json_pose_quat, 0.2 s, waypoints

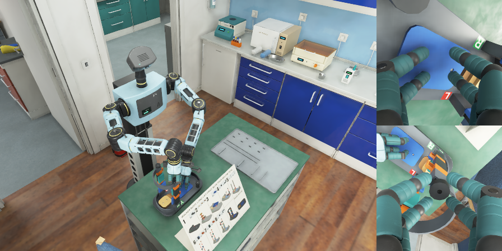R 597 -242 301, 0 0 -100, 65 -76 0, 17, tips 18 -17 131, 19 17 131, -19 17 131, -19 -17 131. L 537 -126 61, 23 -39 -89, 46 -76 45, 24, tips 19 20 132, 19 -20 131, -19 -20 131, -19 20 131. Base. Camera 1158 -712 1314, -52 53 -67, 71 70 -1
{"right": {"position": [0.597, -0.242, 0.301], "rotation": [0.001, 0.938, 0.347, 0.001], "gripper": 0.017, "thumb": [0.018, -0.017, 0.131], "index": [0.019, 0.017, 0.131], "middle": [-0.019, 0.017, 0.131], "ring": [-0.019, -0.017, 0.131]}, "left": {"position": [0.537, -0.126, 0.061], "rotation": [0.224, 0.937, 0.261, 0.063], "gripper": 0.024, "thumb": [0.019, 0.020, 0.132], "index": [0.019, -0.020, 0.131], "middle": [-0.019, -0.020, 0.131], "ring": [-0.019, 0.020, 0.131]}, "base": [0.000, 0.000, 0.000]}

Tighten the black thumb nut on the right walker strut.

{"right": {"position": [0.598, -0.241, 0.300], "rotation": [0.000, 0.659, 0.753, 0.002], "gripper": 0.005, "thumb": [0.018, -0.010, 0.131], "index": [0.019, 0.010, 0.131], "middle": [-0.019, 0.009, 0.131], "ring": [-0.019, -0.010, 0.131]}, "left": {"position": [0.537, -0.126, 0.055], "rotation": [0.224, 0.938, 0.258, 0.061], "gripper": 0.030, "index": [0.019, -0.028, 0.133], "middle": [-0.019, -0.031, 0.132]}, "base": [0.000, 0.000, 0.001]}
